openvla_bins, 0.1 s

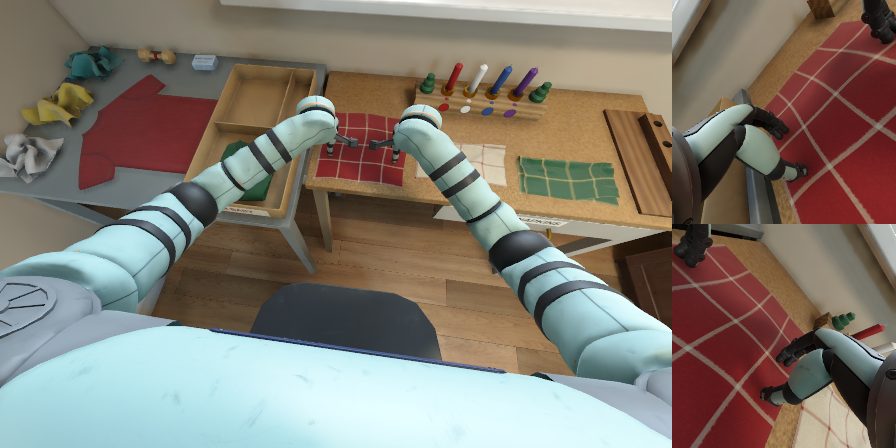R 162 -203 653, 2 37 93, 16 -92 37, 41, tips 13 9 104, 18 59 106, 3 64 106. L -11 -225 667, 2 37 93, -13 92 -37, 48, tips 13 -9 104, 18 -70 105, 4 -69 105. Base. Head 7 59. Camera 1310, -2 -37 -93

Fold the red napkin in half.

128 128 128 128 128 128 108 128 128 128 128 128 128 128 127 128 128 128 128 128 128 128 153 128 128 128 128 128 128 128 128 128 128 128 128 128 128
